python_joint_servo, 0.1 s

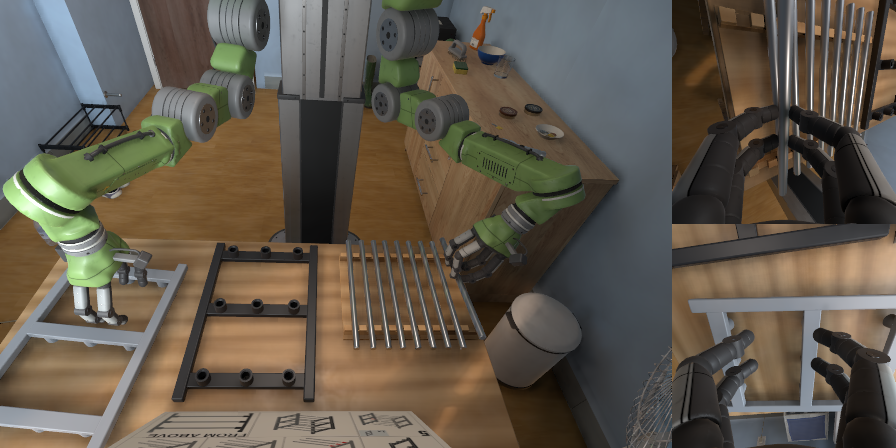R joints 15 39 50 16 49 -133 39, 641 -350 97, -1 0 -100, 100 -9 -1, 61, tips 18 -39 147, 18 39 147, -18 39 147, -18 -39 147. L joints 29 3 87 10 83 -135 116, 534 306 68, 11 -52 -85, -7 -86 51, 6, tips 18 11 146, 18 -12 146, -18 -11 146, -18 11 146. Torso joints 659. Base. Camera 1008 -4 666, -71 6 -70, 2 100 6
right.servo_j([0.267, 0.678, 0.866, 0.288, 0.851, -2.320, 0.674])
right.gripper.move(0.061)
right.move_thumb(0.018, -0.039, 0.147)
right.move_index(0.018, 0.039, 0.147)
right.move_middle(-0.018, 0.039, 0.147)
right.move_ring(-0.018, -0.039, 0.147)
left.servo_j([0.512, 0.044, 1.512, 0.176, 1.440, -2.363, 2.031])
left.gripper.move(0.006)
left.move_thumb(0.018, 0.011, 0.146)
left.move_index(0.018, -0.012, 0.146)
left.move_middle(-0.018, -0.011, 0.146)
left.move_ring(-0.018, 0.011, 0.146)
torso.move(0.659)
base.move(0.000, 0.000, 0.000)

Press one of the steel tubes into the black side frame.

right.servo_j([0.266, 0.681, 0.862, 0.288, 0.850, -2.318, 0.673])
right.gripper.move(0.062)
left.servo_j([0.459, -0.107, 1.606, 0.308, 1.456, -2.234, 1.940])
left.gripper.move(0.000)
left.move_thumb(0.018, -0.016, 0.131)
left.move_index(0.018, 0.023, 0.124)
left.move_middle(-0.018, 0.023, 0.124)
left.move_ring(-0.018, -0.023, 0.124)
